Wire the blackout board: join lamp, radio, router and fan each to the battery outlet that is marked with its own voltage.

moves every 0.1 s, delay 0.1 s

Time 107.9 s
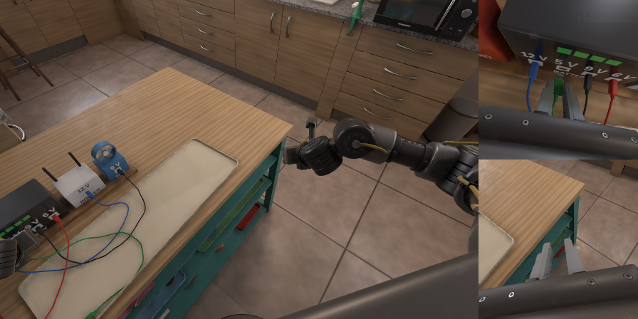C550 R544642384488571570598500518022e618590323 L352662313451578539562500578016e357597226

hold
L500500501
L500500502
L499500503501499500500
L499500503
L498499503
L497499503
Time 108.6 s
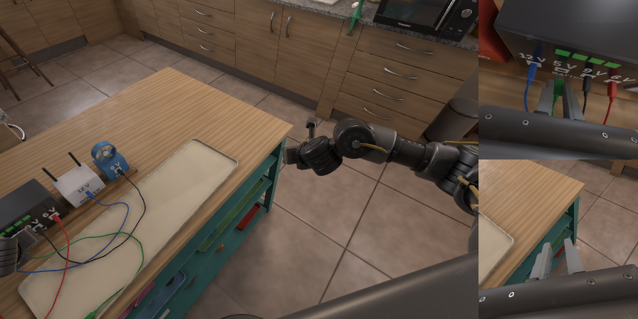C550 R544642384488571570598500518022e618590323 L351662314450578539561500579016e357598226

L496499503
L495500504
L495500504
L495500503
L494500504
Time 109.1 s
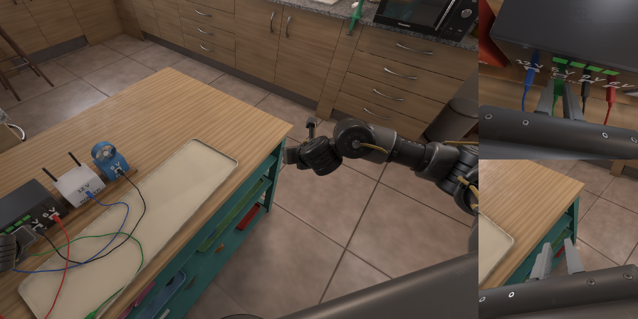C550 R544642384487571570598500518022e618590323 L349662316451578539561500579016e357597228

L493500505
L492500506
L491500507
L492500506
L499501501500500500500
